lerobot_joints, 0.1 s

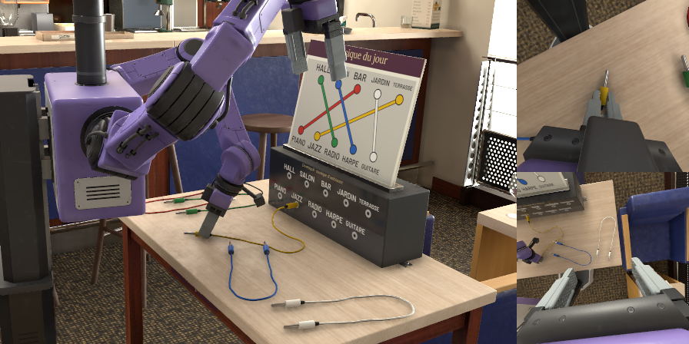R joints 161 65 67 94 49 157 -51, 397 -366 481, 25 3 -97, 25 -97 4, 94. L joints 111 12 50 110 102 77 27, 315 60 17, -37 18 -91, 44 90 0, 12. Torso joints 731. Base. Camera -89 -1396 644, 33 90 -30, 94 -34 3
{"right_j1.pos": 160.7, "right_j2.pos": 65.2, "right_j3.pos": 66.9, "right_j4.pos": 94.5, "right_j5.pos": 49.2, "right_j6.pos": 157.0, "right_j7.pos": -51.1, "right_grip.pos": 100, "left_j1.pos": 111.0, "left_j2.pos": 12.2, "left_j3.pos": 50.2, "left_j4.pos": 109.9, "left_j5.pos": 102.0, "left_j6.pos": 77.2, "left_j7.pos": 26.6, "left_grip.pos": 13, "t1.pos": 731.1, "forward.pos": 0.0, "left.pos": 0.0, "turn_left.pos": 0.0}

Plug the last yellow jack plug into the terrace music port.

{"right_j1.pos": 160.7, "right_j2.pos": 65.2, "right_j3.pos": 66.9, "right_j4.pos": 94.4, "right_j5.pos": 49.2, "right_j6.pos": 157.0, "right_j7.pos": -51.2, "right_grip.pos": 100, "left_j1.pos": 112.6, "left_j2.pos": 12.6, "left_j3.pos": 51.1, "left_j4.pos": 110.5, "left_j5.pos": 102.6, "left_j6.pos": 78.8, "left_j7.pos": 25.5, "left_grip.pos": 0, "t1.pos": 731.1, "forward.pos": 0.1, "left.pos": 0.0, "turn_left.pos": 0.0}
